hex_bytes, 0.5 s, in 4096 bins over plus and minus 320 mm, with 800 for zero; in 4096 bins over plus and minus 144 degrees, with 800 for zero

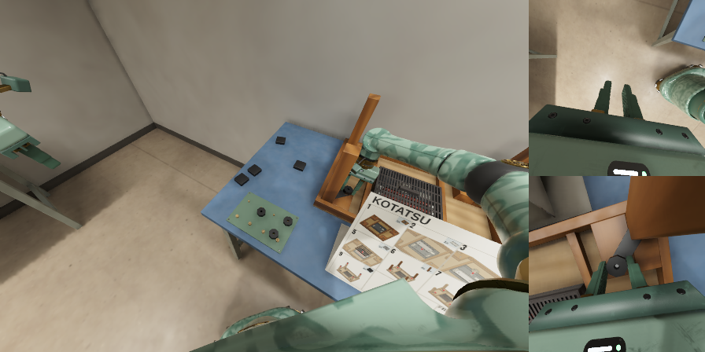R 333 568 409, -15 96 -22, -83 -1 55, 34. L -493 282 285, -10 98 19, 87 18 -46, 21. Base. Head -15 50. Camera 640, 0 77 64, 100 0 0

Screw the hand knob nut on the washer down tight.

8027FC8027167FAB75C62800800800800800800D00800800800800800
